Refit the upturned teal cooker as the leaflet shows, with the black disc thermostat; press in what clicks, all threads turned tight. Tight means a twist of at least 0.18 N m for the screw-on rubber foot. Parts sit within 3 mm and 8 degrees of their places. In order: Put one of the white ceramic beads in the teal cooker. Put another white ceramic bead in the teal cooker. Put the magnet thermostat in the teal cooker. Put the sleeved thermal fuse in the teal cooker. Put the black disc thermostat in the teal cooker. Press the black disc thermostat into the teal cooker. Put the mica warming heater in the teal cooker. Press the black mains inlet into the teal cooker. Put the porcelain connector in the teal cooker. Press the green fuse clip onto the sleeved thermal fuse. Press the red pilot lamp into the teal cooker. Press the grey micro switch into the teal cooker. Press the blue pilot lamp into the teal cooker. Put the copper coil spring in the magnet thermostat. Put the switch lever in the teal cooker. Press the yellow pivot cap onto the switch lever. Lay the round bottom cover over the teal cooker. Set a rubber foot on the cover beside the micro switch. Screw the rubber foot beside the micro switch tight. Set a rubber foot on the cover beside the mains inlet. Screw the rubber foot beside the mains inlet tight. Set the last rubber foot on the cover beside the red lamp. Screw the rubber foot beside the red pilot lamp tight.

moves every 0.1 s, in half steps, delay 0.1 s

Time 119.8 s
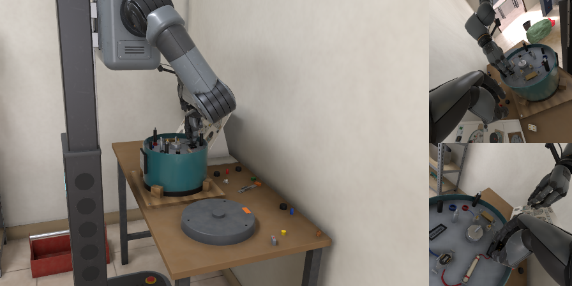C519 R484623613499600500463499593023t517528623i525567625m506567624r486543556e504562504 L473605658501600500447500585017t517470623i525436624m506437624r487460566e391507696

hold
R500500500498500489500t501513497
R496502500497500481500
R494502502496500479500
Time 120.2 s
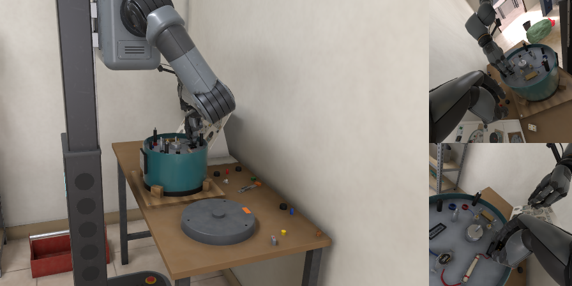C519 R484623613504600499463502593023t517527624i525567625m506567624r486543556e503563505 L473605659500600500447500585017t517470623i525436624m506437624r487460566e391507696

R494502502495500482500
R496506500
R498508501500498496500
R500506500
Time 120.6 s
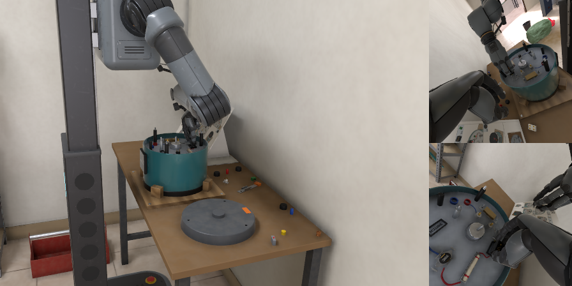C519 R483624613514599496464509593023t517527624i525567625m506567624r486543556e501565507 L473605659501600500447501585017t517470623i525436624m506437624r487460566e391507696

R497502499500500500500
R494500502
R492500503501500502500
R498500501503500508500
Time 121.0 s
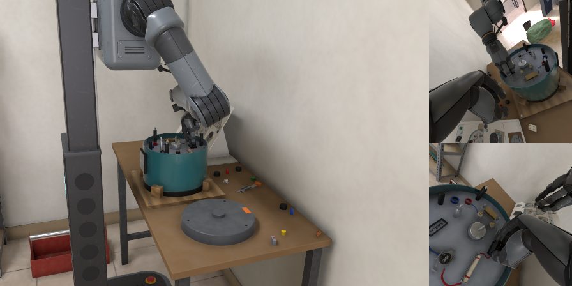C519 R483625613515599496464509593023t516527624i525567625m506567624r486543556e501565507 L473605658501600500447500585017t517470623i525436624m506437624r487460566e391507696

R504500500504500517500t502515496
R509502499506500520500t502517495i499491497m500494498
R509502499505500518500
R504504500503500512500
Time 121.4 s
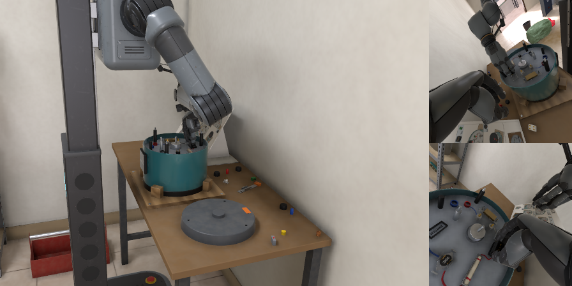C519 R483625613505600499463502593023t516527624i525566625m506567624r486543556e502563505 L473605658501600500447501585017t517470623i525436624m506437624r487460566e391507696

R502506499t502513497i499493499m500495499
R502506499
R502504499i499492498
R502504499m500495498
